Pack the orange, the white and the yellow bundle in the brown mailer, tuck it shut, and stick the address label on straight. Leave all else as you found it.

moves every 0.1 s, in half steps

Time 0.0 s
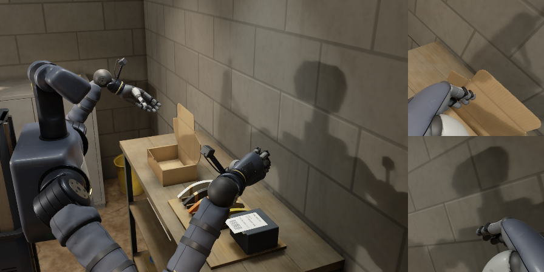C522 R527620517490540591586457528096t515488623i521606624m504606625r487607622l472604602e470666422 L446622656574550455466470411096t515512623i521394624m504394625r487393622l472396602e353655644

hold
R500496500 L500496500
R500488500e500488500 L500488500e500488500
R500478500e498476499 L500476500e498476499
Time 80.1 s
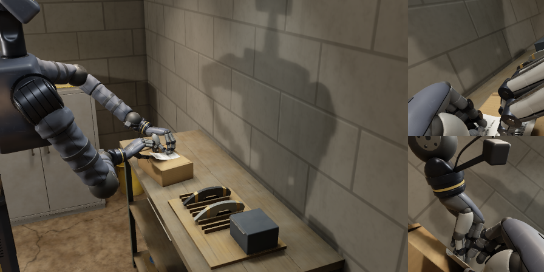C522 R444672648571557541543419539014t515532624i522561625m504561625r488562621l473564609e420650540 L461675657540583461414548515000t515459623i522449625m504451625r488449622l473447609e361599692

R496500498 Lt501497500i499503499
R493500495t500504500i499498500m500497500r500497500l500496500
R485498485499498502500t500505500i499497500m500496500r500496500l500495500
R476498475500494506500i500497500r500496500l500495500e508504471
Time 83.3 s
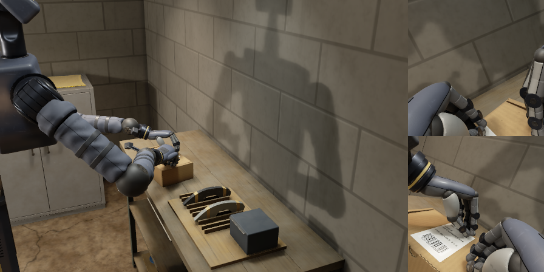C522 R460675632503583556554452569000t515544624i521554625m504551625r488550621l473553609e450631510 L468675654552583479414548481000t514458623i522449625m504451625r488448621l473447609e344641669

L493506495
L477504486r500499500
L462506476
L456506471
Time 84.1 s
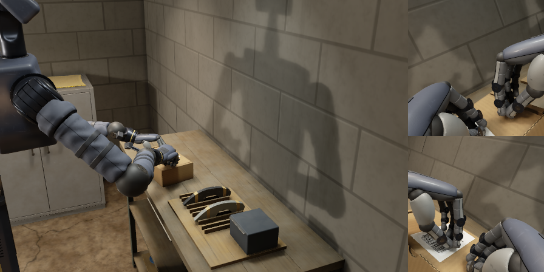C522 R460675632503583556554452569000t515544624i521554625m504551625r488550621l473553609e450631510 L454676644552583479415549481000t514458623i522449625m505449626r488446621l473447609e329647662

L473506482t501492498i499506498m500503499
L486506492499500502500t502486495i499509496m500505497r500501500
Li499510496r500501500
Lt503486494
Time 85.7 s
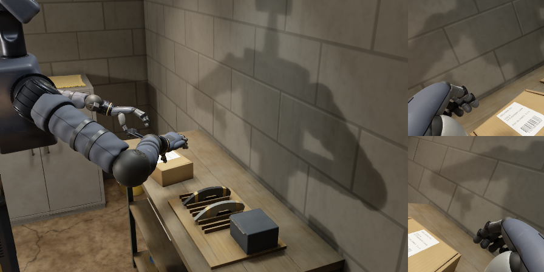C522 R469652606503583556555452568069t515505624i521589625m504589625r488590622l473588609e455609484 L426653671551583479414548481070t515496624i521411626m504411625r488410622l472409608e303615686

R506492490
R501500498
R500502500
hold
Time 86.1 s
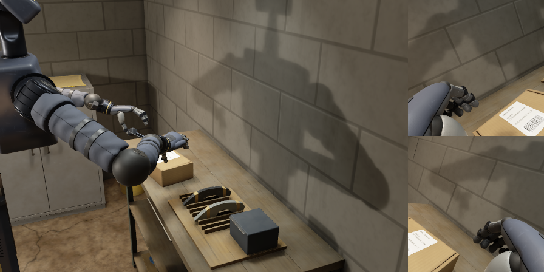C522 R469652605503583556555452569069t515505624i521589625m504589625r488590622l474588609e455608483 L426653672551583479414548481071t515496624i521411626m504410625r488410622l472409608e302612687

L498500499
hold
hold
hold
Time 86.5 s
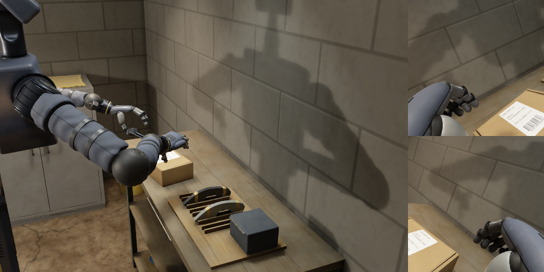C522 R469652605503583556555452569069t515505624i521589625m504589625r488590622l474588609e455608483 L426653672551583479414548481071t515496624i521411626m504410625r488410622l472409608e302612687

hold
hold
hold
hold
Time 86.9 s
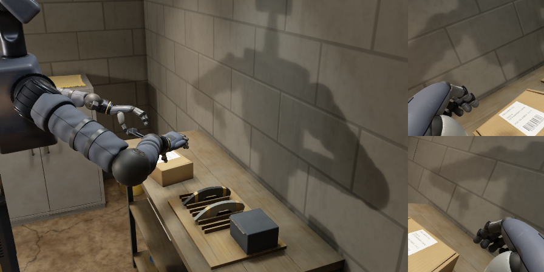C522 R469652605503583556555452569069t515505624i521589625m504589625r488590622l474588609e455608483 L426653672551583479414548481071t515496624i521411626m504410625r488410622l472409608e302612687

done
